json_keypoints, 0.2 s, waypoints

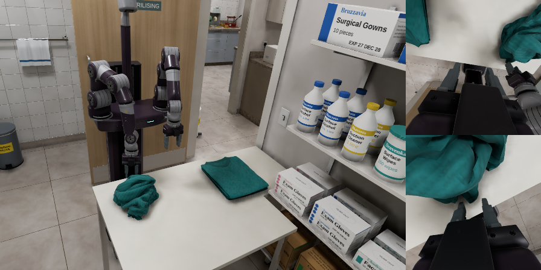R 349 -111 854, 14 -7 -99, -35 -94 1, 40. L 403 97 1031, -1 0 -100, 0 -100 0, 60. Base. Camera 1545 -474 1815, -73 48 -48, 50 86 10
{"right": {"points": [332.3, -102.7, 972.3, 359.7, -82.6, 853.4, 339.0, -138.8, 854.1]}, "left": {"points": [403.6, 97.0, 1151.3, 402.9, 57.2, 1031.2, 403.1, 137.1, 1031.3]}, "base": [0.0, 0.0, 0.000]}

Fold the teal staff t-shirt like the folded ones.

{"right": {"points": [340.5, -103.5, 959.2, 361.7, -78.9, 839.9, 344.9, -136.4, 840.0]}, "left": {"points": [404.2, 97.0, 1151.0, 403.4, 57.2, 1030.9, 403.5, 137.2, 1031.1]}, "base": [-0.2, 0.0, 0.000]}
